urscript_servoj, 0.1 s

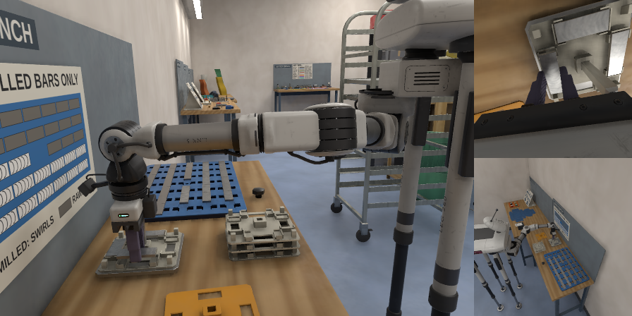R joints -68 100 98 64 73 86 -9, 768 360 42, 2 -7 -100, 24 -97 8, 24. Torso joints 577. Base. Camera 462 926 377, 17 -95 -24, -99 -17 -3
servoj([-1.1816, 1.7428, 1.7073, 1.1251, 1.2825, 1.5086, -0.1630])
rq_move(199)
set_torso([0.577])
set_base([0.000, 0.000, 0.0000])

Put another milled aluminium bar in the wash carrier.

servoj([-1.1829, 1.7305, 1.7155, 1.1273, 1.2909, 1.4948, -0.1619])
rq_move(217)
set_base([0.000, 0.000, -0.0001])
